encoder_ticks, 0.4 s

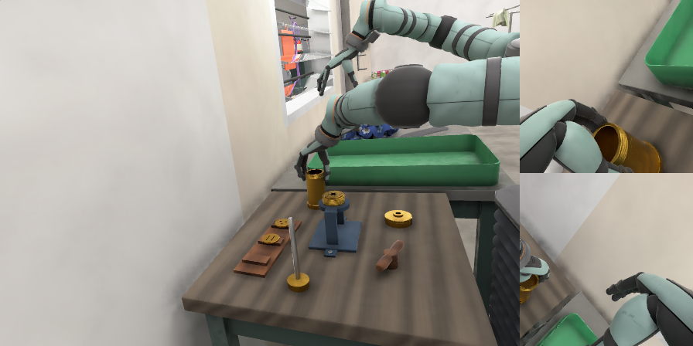R joints 108 90 -69 113 112 -91 78, 540 -278 294, 0 0 -100, 100 0 0, 81, tips 13 -10 103, 18 89 104, 3 90 105. L joints 108 14 -87 65 83 -69 84, 607 -144 87, 0 0 -100, -94 34 0, 48, tips 13 -7 105, 18 -67 105, 3 -67 105. Torso joints 150. Camera 459 694 391, 32 -89 -31, -95 -29 -14
3282,3078,1269,3339,3325,1008,2939,81,13,-10,103,18,89,104,3,90,105,3281,2208,1060,2787,2988,1264,3009,48,13,-7,105,18,-67,105,3,-67,105,150

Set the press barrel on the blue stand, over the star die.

3282,3078,1269,3339,3325,1008,2939,81,13,-10,103,18,89,104,3,90,105,3281,2208,1059,2788,2989,1264,3010,29,14,-28,102,17,-53,103,3,-59,104,150
